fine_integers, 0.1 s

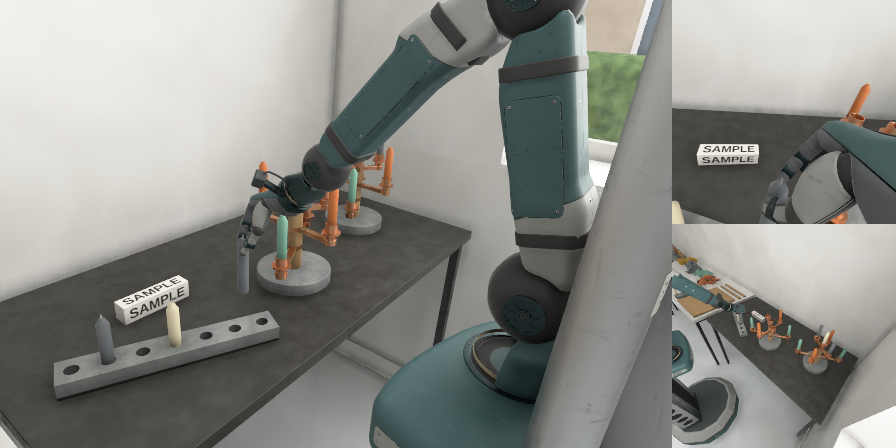R 528 147 962, 15 44 -88, 95 -31 0, 7, tips 15 31 124, 16 62 125, 6 44 64. Base. Camera -144 509 1342, 69 -60 -40, -63 -77 7
52825,14741,96174,-22714,-16396,-5630,670,1500,3107,12394,1587,6150,12546,643,4403,6372,0,0,0

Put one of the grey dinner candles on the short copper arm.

53726,12441,101465,-23204,-15842,-5751,0,1699,4207,12094,1675,5151,12231,642,4506,6219,-23,0,-5
